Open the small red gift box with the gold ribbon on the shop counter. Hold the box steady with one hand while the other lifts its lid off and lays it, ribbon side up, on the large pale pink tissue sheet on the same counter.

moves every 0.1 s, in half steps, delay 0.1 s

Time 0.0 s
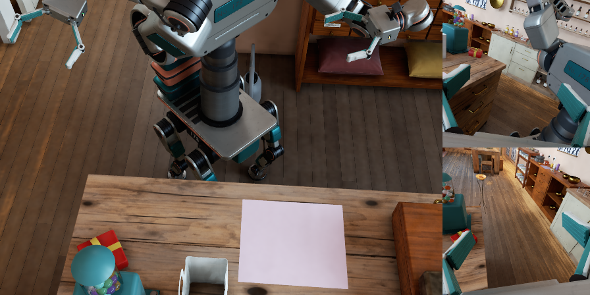C554 R383734493462529412410466528144e479708504 L582766539405507469468491594144e630820619

hold
R503508490502498498500
R506520475506492495500
R511540451511486491500
R517560428515478486500
R521576409518474482500
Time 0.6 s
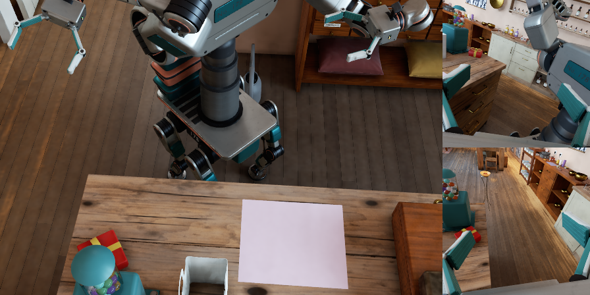C554 R384737488467533412408467522143e478709504 L582766539405507469468491594144e630820619

R526588399522472482500e487520467
R528596395524472482500e486528459
R530600393525472484500e484534455
R532602394523472484500e484534457
R532604396521472486500e484536455
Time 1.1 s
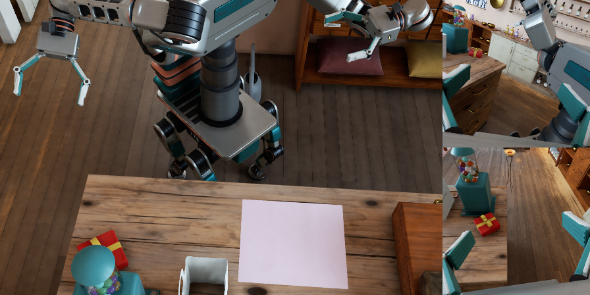C554 R389755468488549414403477500143e476713498 L582766539405507469468490594144e630820619

R532604400521474488500
R532608400521474490500
R535608402521474490500
R535610404519476492500
R535610406517478492500e487558453
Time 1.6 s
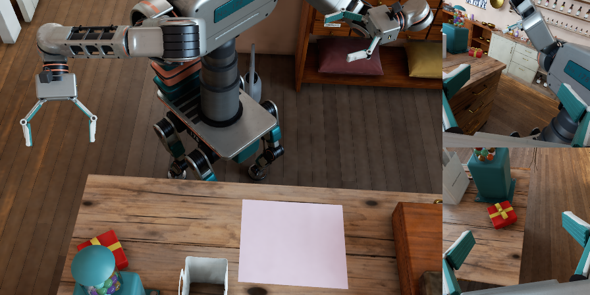C554 R395775449507562422403486480143e473720489 L582766539405507469468491594144e630820619

R533612408518478494500e489564451
R533612408518480494500e489568453
R535614410516480494500e490570455
R536614412514480495500
R536616414514482497500
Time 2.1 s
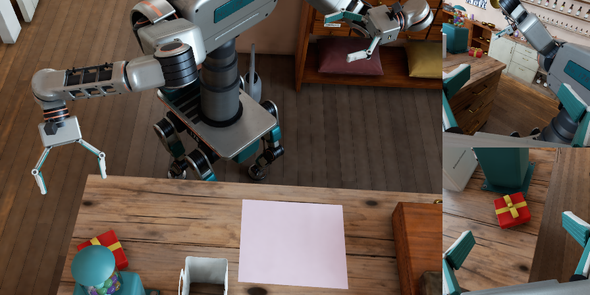C554 R402797431521570432407494465143e471732480 L582766539405507469468491594144e630820619

R534614416512482497500
R535612422512484499500
R530598433510486499500
R523578448508490499500
R515552466
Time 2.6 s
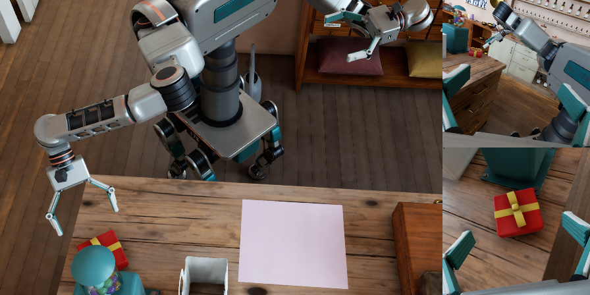C554 R408818415530575441411499454143e468746473 L582766539405507469468491594144e630820619

R508528481
R503512492500498500500
hold
hold
R500500500
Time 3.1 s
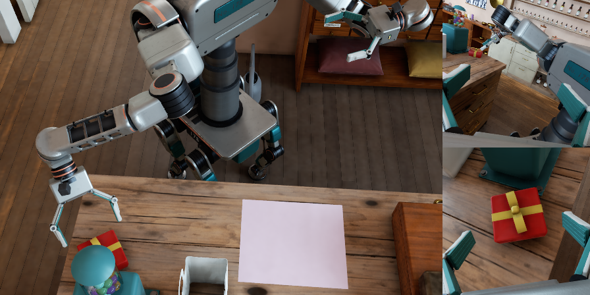C554 R410823412532576443412500452143e467750471 L582766539405507469468491594144e630820619

R500500500500500500496
R504506496
R507516487500502500489e506520495
R512532477
R517548464500502500495
R520556460500502500500
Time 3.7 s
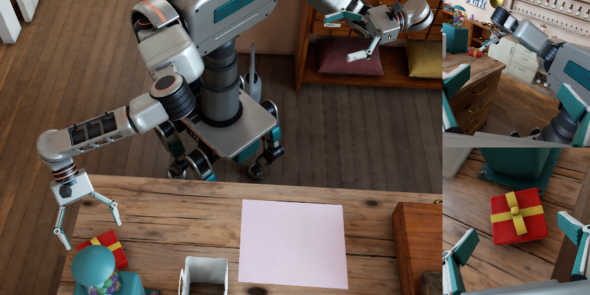C554 R411825410531575442412500452132e468752471 L582766539405507469468490594144e630820619

R520556460500502500500
R517548466
R513536473500502500500
R508524483
R505514489
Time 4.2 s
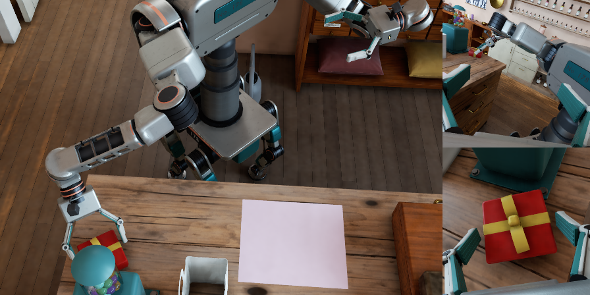C554 R414835403531576442412500453128e469759469 L582766539405507469468491594144e630820619

hold
R502502498500500500478
hold
hold
hold
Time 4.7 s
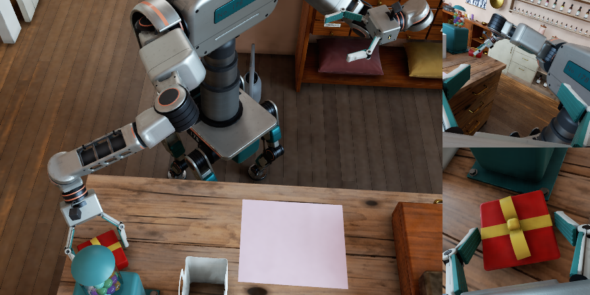C554 R415837402531576442411500454117e469761469 L582766539405507469468491594144e630820619

hold
Le509488513
R500498500500500500496 Le523474530
Le537458545
Le543448552
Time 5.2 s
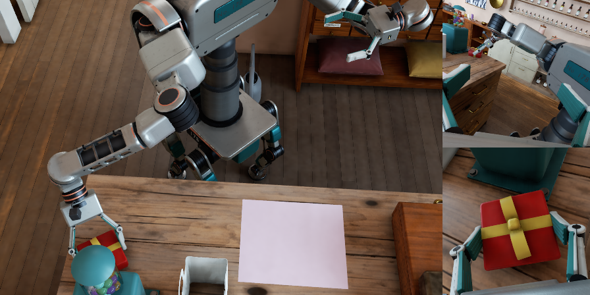C554 R415837402531576442411500454108e469761469 L582766539405507469469491594144e631819620

Le543442552
Le541438552
Le539434548
Le535432547
Le530430543
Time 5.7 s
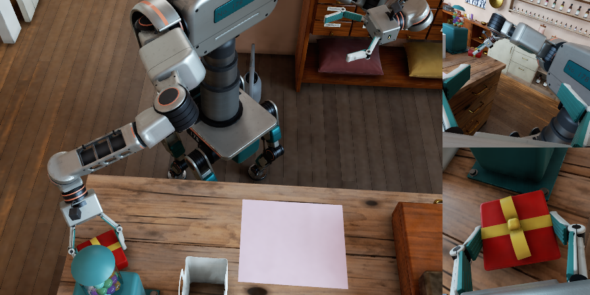C554 R415837402531576442411500454108e469761469 L582766539405507469469491595144e639808630

R500500500 Le528428539
Le524428536
Le521428532
Le517428528
Le513430527
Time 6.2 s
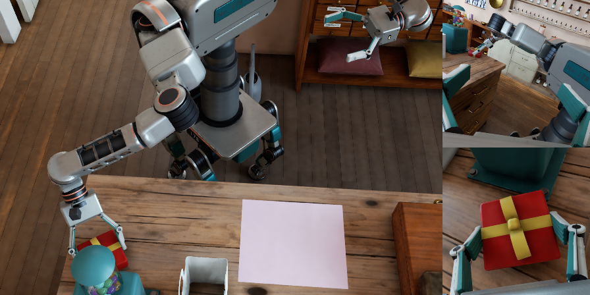C554 R415837402531576442411500454108e469761469 L582766539405507469469491595144e644794637

Le510428523
Le508434519
Re492476503
Re478450504
Re467430509
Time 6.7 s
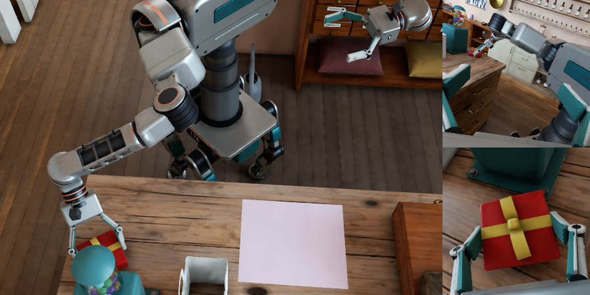C554 R415837402531576442411500454108e469760469 L582766539405507469468490594144e646781642

Re459422512
Re453422515
Re448418519
Re444422522
Re436424524
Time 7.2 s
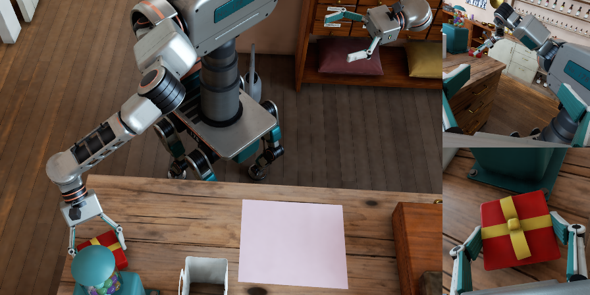C554 R415837402531575442411501454108e461746471 L582766539405507469468491594144e647780642

Re430428527
R504498502e436438526 L498502496
R515498511500498500500e458450524 L485512489500496498500
R528498521500494500500 L467524475500492496500
R548500534500490502500 L446544457499484494500
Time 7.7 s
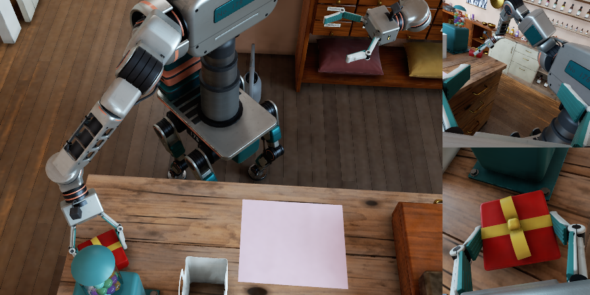C554 R416837403531575442412500453108e449733476 L581767538406507468467491594144e647780642

R563498544500488500500 L426558441501480494500e498510482
R576498553500486500500 L413570430501476492500
R580498558500484500500 L406576425501474492500
R586500560500482500500 L404580423499474492500
R588500562500482500500 L404582423499472492500
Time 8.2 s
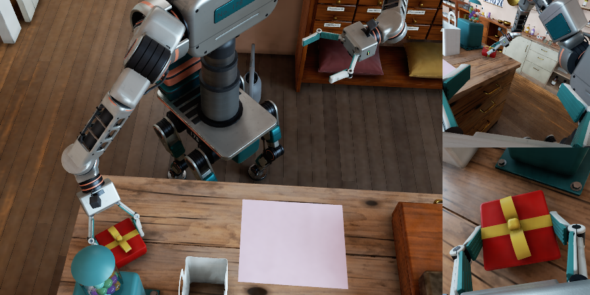C554 R429836412535575444416499446108e454727480 L566779526411512456455492589144e646782637

R588500562502482500500 L404582421499474494500
R589500564502482500500 L402582421499474494500
R588500562502480498500 L402582421499474494500
R590500561502480498500 L402582421499474494500
R590498561500480498500 L404582423498474496500
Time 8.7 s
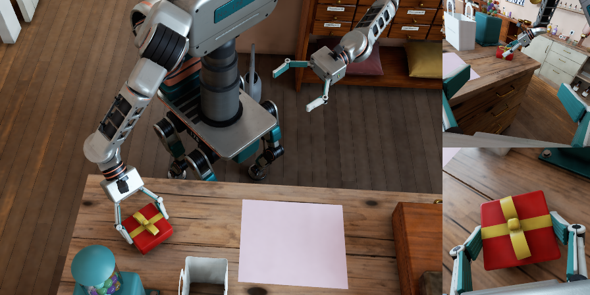C554 R446836424541576449423499436108e463722485 L547795510420515442441494580144e643786623

R590498561500482500500 L404584423498476496500
R588500562500482500500 L406586423498476496500
R590500561502482500500 L408586421498476496500e430482380
R588502560502482500500e539482532 L408588421498476496500
R590500559502482500500e517472534 L408588421498476496500
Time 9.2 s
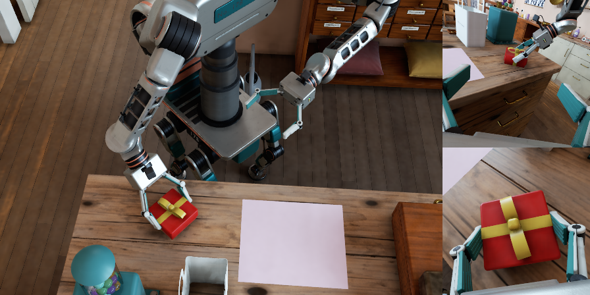C554 R464836436547576455431500428108e473718491 L528811495430516430429496570144e633783602

R590500559500482500500e506468536 L408590421498478496500
R588500558500482498500e499466534 L408588421498478498500
R584500556500482500500e509476531 L410586422496480498500
R577500551502482500500e519482528 L417580428496480498500
R564498542502486500500e520488524 L432566442496484498500
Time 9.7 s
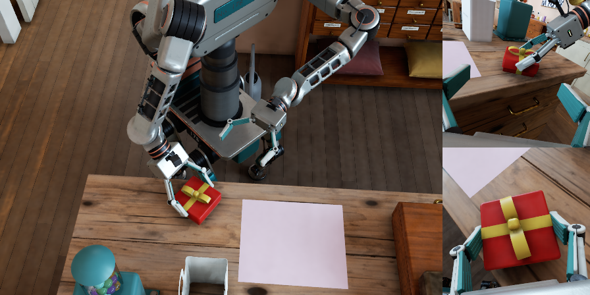C554 R481836447552576460440499420108e476713498 L511828480440515421420498560144e615790582

R549500533502488500500e508490517 L450548457498488498500
R530500521e495494509 L469530473
R515500511500496498500
hold
L498502498500498500500
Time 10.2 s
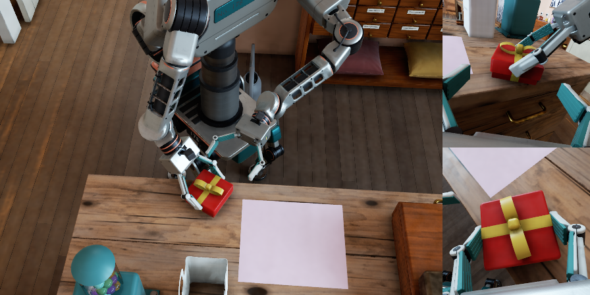C554 R488836452555576464445500416108e478710501 L502836473445514418417500555144e602798574

L500502500
hold
hold
L490506485500498500494
L479514468500498500485
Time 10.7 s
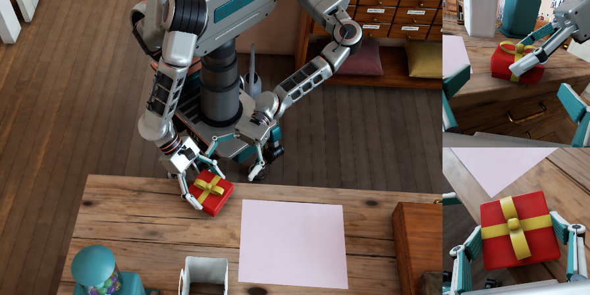C554 R488836452555575464445500416108e477710501 L502836473446514417416500555144e602798574

L463524449500496500500
L458528440500496500485
L460526446
L470520457
L481514474
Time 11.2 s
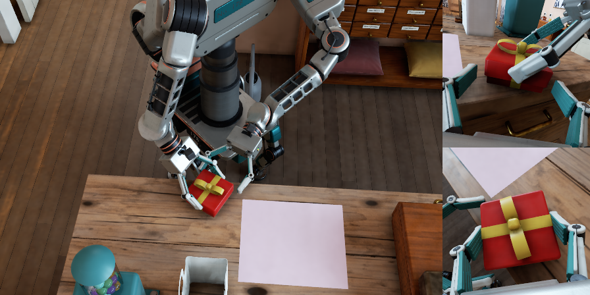C554 R488836452555575464445500416108e477710501 L496841463447514416415500553128e592803570

hold
hold
L500500498500498500483
L500500500
hold
